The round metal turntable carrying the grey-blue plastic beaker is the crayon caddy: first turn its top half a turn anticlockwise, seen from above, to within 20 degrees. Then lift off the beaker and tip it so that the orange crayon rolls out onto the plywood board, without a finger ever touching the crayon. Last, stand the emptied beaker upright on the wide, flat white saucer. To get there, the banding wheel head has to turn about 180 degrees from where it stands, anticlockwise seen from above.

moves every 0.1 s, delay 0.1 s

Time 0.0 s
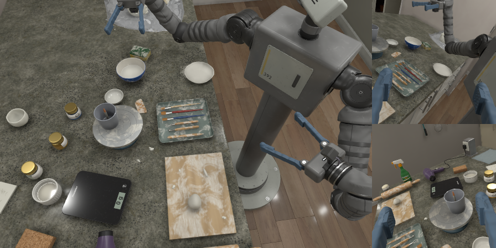C557 R441658459487527404403515517124e494711526 L566661353444524580577480560124e635720318

hold
R500500497501500499500
R500501491502500497500
R499501480504499494500
R499503467507498490474
R498503454510499486500
R498504442512500484460
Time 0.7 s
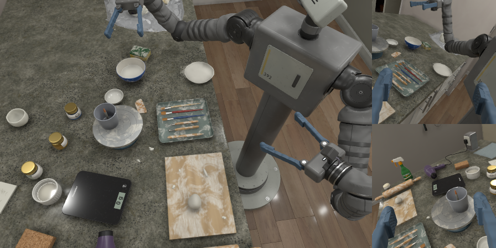C557 R441658453490531406404520517108e492708526 L566661353444524580577480560124e635720318

R498505436513503483468e473460490
R497506433514505484460e473457487
R497507435513507486469e474458483
R496507439512508489500e475463477
R496508441511509491472e475473466
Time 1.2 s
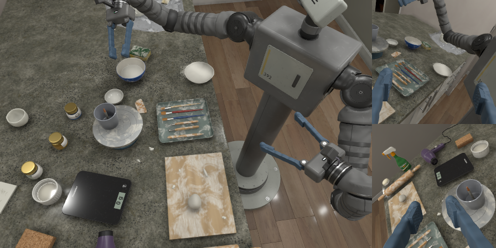C557 R440661426497551414412539526035e481690522 L566661353444524580577480560124e635720318

R495509439511511492500e473481452
R495510435512513493481e473486440
R495511433513514495500e476486433
R495512432513515496500
R494515433513516497500
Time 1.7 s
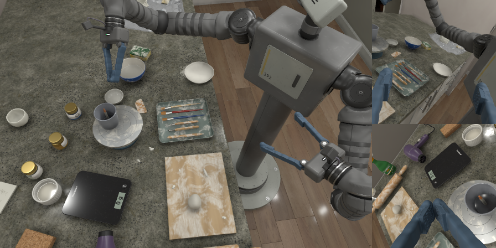C557 R437665400492567426423543547000e469680502 L566661353444524580577480560124e635720318

R494518434513518499500
R493522436514518500500
R493528438514519501500e498477438
R492536444514519502500e501475446
R491545455513520504500e503475457
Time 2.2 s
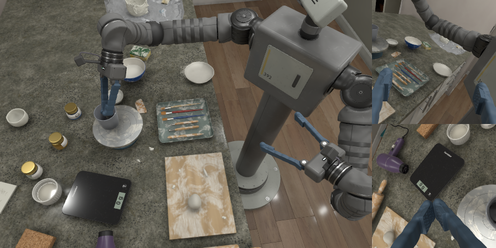C557 R434674373478581445439533572000e465672473 L566661353444524580577480560124e635720318

R490554473513520505500e503480471
R489560492513520505500e502485484
R490561511513519506500e501487495
R491557523512518505500e500488504
R493550529509514504500e499490511
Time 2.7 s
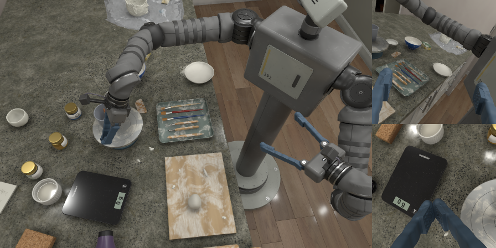C557 R430696363461588471462513592000e466663461 L566661353444524580577480560124e635720318

R494544529506510503500e498498515
R496536525
R498529519
R498520512
R499513507
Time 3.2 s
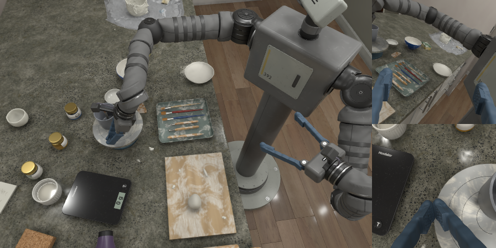C557 R427715374454587485475503597000e465663467 L566661353444524580577480560124e635720318

R499507503
hold
hold
hold
R500503500
R499507500
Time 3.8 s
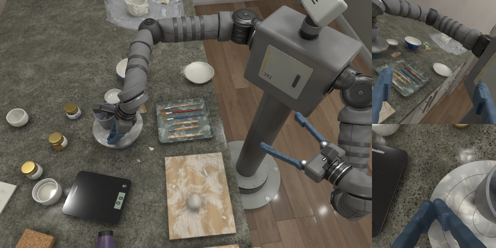C557 R427718376454588485475503597000e465665468 L566661353444524580577480560124e635720318

R499511500501500500500
R499512500
R500511500
R500508500
R502508501
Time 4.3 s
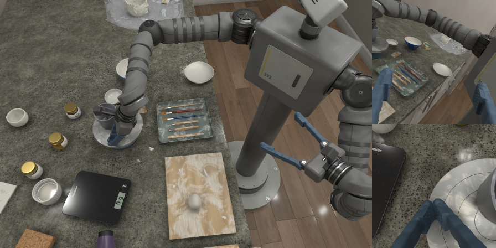C557 R427721376454587486475503597000e465667468 L566661353444524580577480560124e635720318

R504508501
R508508501501499499500
R512508502501498499500
R517508504
R520508506501497499500
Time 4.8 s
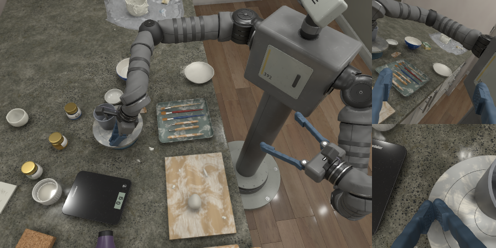C557 R429721376454587485474502596000e465666468 L566661353444524580577480560124e635720318

R524508510501497500500
R525508514501496500500
R526508518501496500500
R525508522501496499500
R522508526502496499500
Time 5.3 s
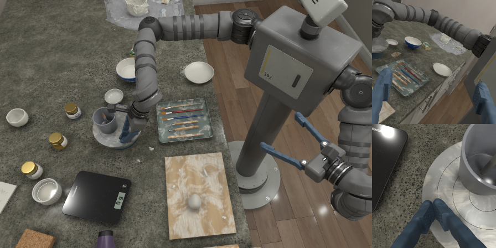C557 R439721379454587483469502595000e465666474 L566661353444524580577480560124e635720318

R519508529502496499500
R515508531502496499500
R511508533502496500500
R507508534502496500500
R503508535502496500500
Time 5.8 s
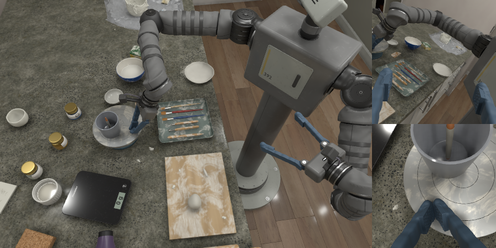C557 R447721392455587482462500593000e465666488 L566661353444524580577480560124e635720318

R498508535502496499500
R492508534502496499500
R487508533502496500500
R482507531502496501500
R477507528502496501500
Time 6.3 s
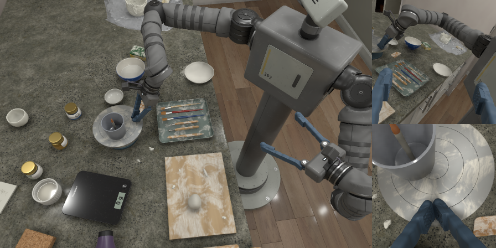C557 R446721405456588480457499590000e468666501 L566661353444524580577480560124e635720318

R473507525501496501500
R470508520501496501500
R468508516501496501500
R468508511501496501500
R469508507501496501500
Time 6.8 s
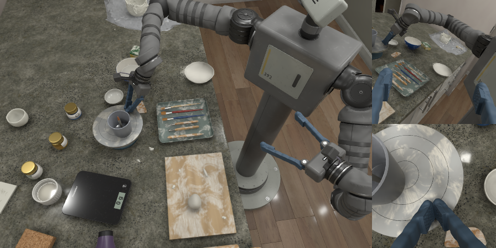C557 R437721415457588478451498587000e472666512 L566661354444524580577480560124e635720318

R473508502501497501500
R478508500501498501500
R485508498501498501500
R490508497
hold
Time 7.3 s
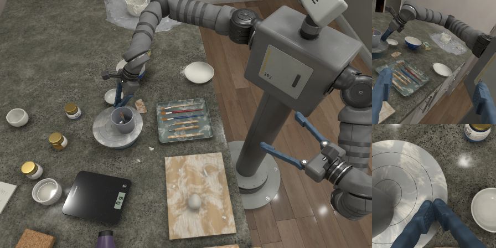C557 R426721418457588478447496585000e473666514 L566661353444524579577480560124e635720318

hold
R500507497
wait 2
R500505497
R501501497
R501495497
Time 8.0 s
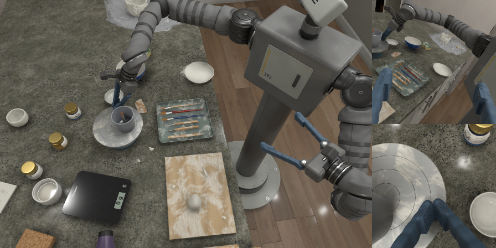C557 R425721418457588478447495585000e472666513 L566661353444524580577480560124e635720318

R501488498498498501500
R503480502495495503500
R506475506492491506500
R510473508490488508500
R515472508488486510534
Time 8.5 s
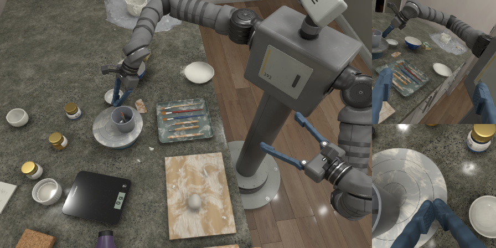C557 R426715418455584470441498581000e474666517 L566661353444524580577480560124e635720318

R521474506488485510500
R525476501487485510540
R528481492487484510540
R528486485487484510540
R525490480488485509540
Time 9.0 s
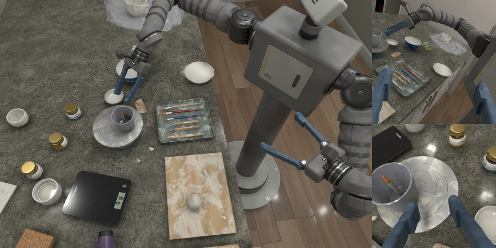C557 R436704419453569446425501566051e485664534 L566661353444524580577480560124e635720318

R521494478489487508540
R516496479490489507537
R513499481492491505500
R508499486
R505500490498497502500
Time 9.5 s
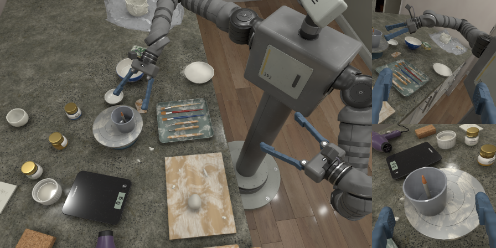C557 R444702410457555429415500552123e489664538 L566661353444524580577480560124e635720318

R503500494
hold
hold
hold
R499502498
R497505495
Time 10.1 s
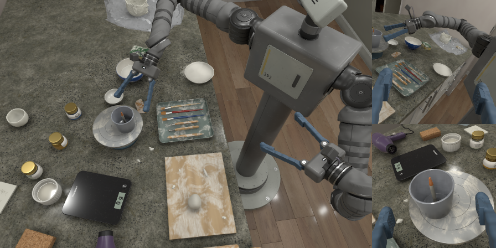C557 R445702408457554428414500551123e488665537 L566661353444524580577480560124e635720318

R494509490
R491513485
R489516480
R488518477
R487517477
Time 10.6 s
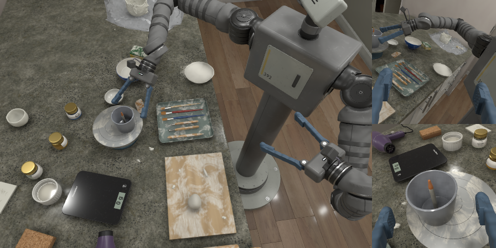C557 R441708401457554428414500551123e482667531 L566661353444524580577480560124e635720318

R488516480
R490512483499501500500e489502483
R493510487499501500472
R494506491
R496505494500500500500
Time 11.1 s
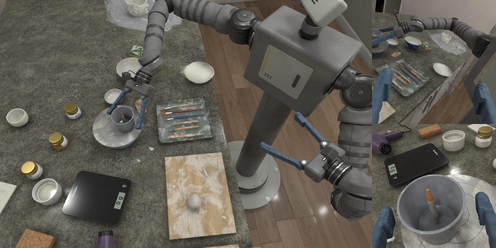C557 R437713394457554427414500551122e478668524 L566661353444524580577480560124e635720318

hold
hold
hold
R500500500500500500484
hold
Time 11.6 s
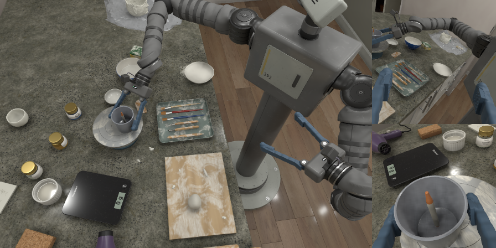C557 R436714393457554427414500551084e477668522 L566661353444524580577480560124e635720318

hold
hold
hold
hold
R501496500
